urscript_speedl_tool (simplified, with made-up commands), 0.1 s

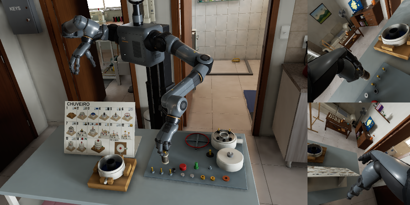R -410 426 1218, 0 100 0, -67 0 -74, 96, tips 17 -13 122, 29 106 123, 6 107 125, -18 107 121. L -16 712 841, -2 100 0, 57 1 82, 0, tips 17 -39 122, 24 -50 123, 6 -61 125, -14 -42 57. Camera 1717, -4 48 88, 100 8 0

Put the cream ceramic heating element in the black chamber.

right: speedl(in_tool([0.000, 0.000, 0.000, 0.00, 0.00, 0.00]), a=5)
right: rq_move(0)
right: set_thumb([0.000, 0.000, 0.000])
right: set_index([0.000, 0.000, 0.000])
right: set_middle([0.000, 0.000, 0.000])
right: set_ring([0.000, 0.000, 0.000])
left: speedl(in_tool([0.198, -0.128, -0.031, 0.02, 0.00, 0.73]), a=5)
left: rq_move(255)
left: set_thumb([0.000, 0.000, 0.000])
left: set_index([0.000, 0.000, 0.000])
left: set_middle([0.000, 0.000, 0.000])
left: set_ring([0.000, 0.000, 0.000])
